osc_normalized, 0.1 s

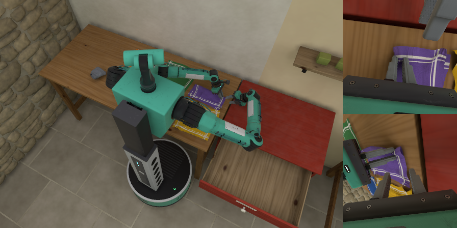R 548 -317 859, 0 71 -71, -2 -71 -71, 40. L 578 -246 817, -1 -43 -90, -100 1 0, 11. Base. Camera -536 -533 2385, 43 29 -85, 51 -86 -4

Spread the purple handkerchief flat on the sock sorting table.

[0.000, 0.000, 0.000, 0.000, 0.000, 0.000, 0.27, -0.009, 0.000, 0.000, 0.000, 0.000, 0.000, 0.88, 0.000, 0.000, 0.000]
